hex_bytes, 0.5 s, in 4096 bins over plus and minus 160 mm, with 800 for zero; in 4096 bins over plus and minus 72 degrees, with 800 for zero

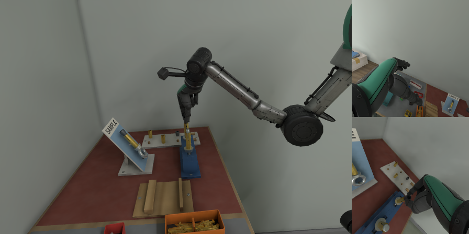R 17 246 703, -1 100 1, -28 -1 96, 4, tips 15 32 123, 16 57 127, 7 45 63, -10 43 56, -22 42 51. L 128 -171 147, -53 60 59, 78 8 62, 96, tips 15 12 123, 21 -106 124, 4 -106 125, -13 -107 122, -28 -104 102. Base. Camera 398, -2 33 94, 100 7 0

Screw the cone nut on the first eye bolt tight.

8007FE8017FF7F6869FFF800800800800800800800800800800800800800800800800800800800800800000800800800800800800800800800800800800800800800800800800
